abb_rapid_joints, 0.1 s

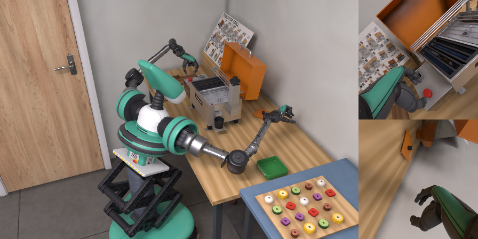R joints 68 73 -33 93 61 -36 -50, 719 -482 118, 69 -55 -47, 66 75 8, 35, tips 15 22 124, 24 72 125, 6 72 125, -10 40 66, -22 39 60. L joints 113 52 -53 91 90 -91 4, 607 219 210, -2 -2 -100, -82 58 1, 41, tips 15 -19 124, 24 -74 126, 7 -75 125, -10 -40 66, -22 -39 60. Torso joints 78. Base. Camera -807 -1211 1265, 55 60 -58, 72 -69 -4
T_ROB_R: MoveAbsJ [68.4,73.4,-32.9,92.8,60.6,-36.2,-49.5], vmax, fine, tool0;
T_ROB_R: g_MoveTo 35.3;
T_ROB_R: Set_thumb [15.3,21.9,124.2];
T_ROB_R: Set_index [23.8,72.3,125.2];
T_ROB_R: Set_middle [6.1,72.2,125.1];
T_ROB_R: Set_ring [-9.9,40.0,66.0];
T_ROB_R: Set_little [-21.6,38.9,60.1];
T_ROB_L: MoveAbsJ [112.7,51.9,-53.3,90.5,90.0,-90.7,4.1], vmax, fine, tool0;
T_ROB_L: g_MoveTo 40.6;
T_ROB_L: Set_thumb [15.2,-18.9,124.3];
T_ROB_L: Set_index [23.8,-74.2,125.6];
T_ROB_L: Set_middle [6.6,-74.8,125.1];
T_ROB_L: Set_ring [-10.2,-40.4,65.8];
T_ROB_L: Set_little [-21.7,-38.8,59.5];
Set_torso [77.6];
Set_base [0.0,0.0,0.0];

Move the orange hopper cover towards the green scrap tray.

T_ROB_R: MoveAbsJ [72.5,70.1,-33.5,89.5,67.1,-45.6,-52.2], vmax, fine, tool0;
T_ROB_R: g_MoveTo 35.2;
T_ROB_R: Set_thumb [15.2,21.7,124.2];
T_ROB_R: Set_index [23.8,71.6,125.3];
T_ROB_R: Set_middle [6.1,71.6,125.1];
T_ROB_R: Set_ring [-9.3,40.0,65.8];
T_ROB_R: Set_little [-21.3,39.0,59.8];
T_ROB_L: g_MoveTo 40.5;
T_ROB_L: Set_thumb [15.5,-19.1,124.2];
T_ROB_L: Set_index [23.7,-74.8,125.8];
T_ROB_L: Set_middle [6.6,-74.7,125.1];
T_ROB_L: Set_ring [-10.2,-40.4,65.2];
T_ROB_L: Set_little [-21.2,-39.3,59.2];
Set_base [-0.1,0.0,0.0];
